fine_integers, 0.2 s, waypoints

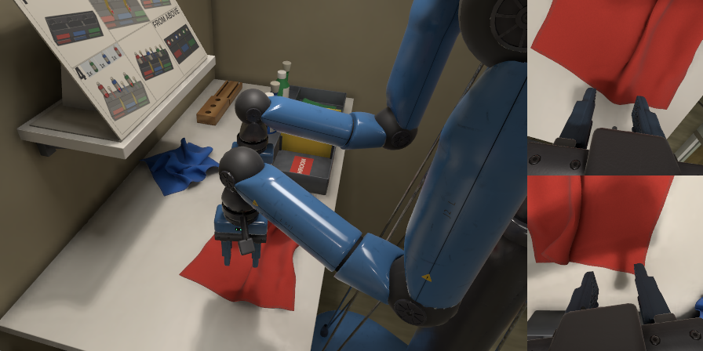R 399 -114 97, 0 1 -100, 98 19 0, 45. L 363 97 97, 1 0 -100, -98 -19 -1, 45. Base. Camera 215 583 704, 17 -77 -62, -97 -24 3
39944,-11404,9693,-19922,-24200,-14,4483,36317,9676,9701,-24263,19944,-117,4505,0,0,0

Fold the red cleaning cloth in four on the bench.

41183,-10670,9726,-18110,-25582,-67,4483,34723,8867,9661,-25715,18180,-106,4505,0,-14,0
